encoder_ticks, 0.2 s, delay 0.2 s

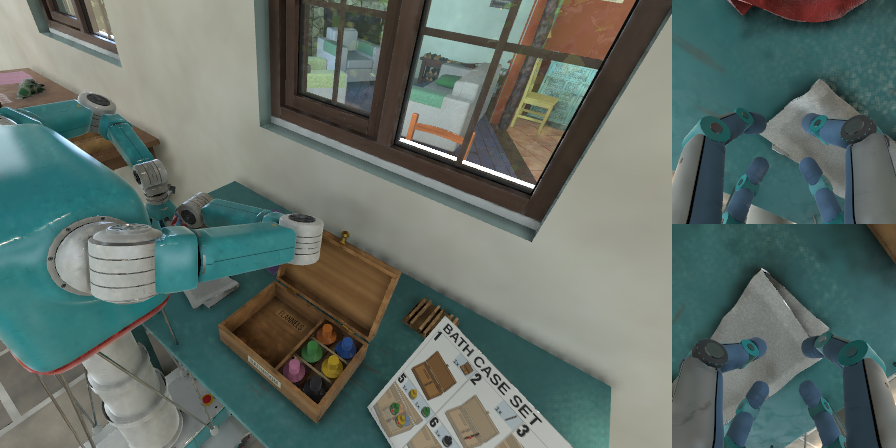R joints 69 31 -84 123 68 -84 -71, 277 -74 98, -1 1 -100, -100 6 1, 42, tips 0 -28 123, 28 0 123, 0 28 124, -27 0 123. L joints 72 49 -92 130 -112 75 88, 296 161 96, 0 0 -100, 98 -18 0, 42, tips 0 28 123, 28 0 123, 0 -28 123, -28 0 123. Torso joints 512. Base. Camera -80 -699 811, 67 42 -61, 59 -80 10
2835,2406,1087,3446,2824,1091,1241,42,0,-28,123,28,0,123,0,28,124,-27,0,123,2870,2602,1005,3522,776,2896,3050,42,0,28,123,28,0,123,0,-28,123,-28,0,123,512,0,0,2048

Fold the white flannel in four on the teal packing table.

2843,2382,1047,3464,2797,1106,1141,42,0,-28,123,28,0,123,0,28,124,-28,0,123,2886,2572,960,3528,750,2875,2895,42,0,28,123,28,0,123,0,-28,123,-28,0,123,512,0,0,2048
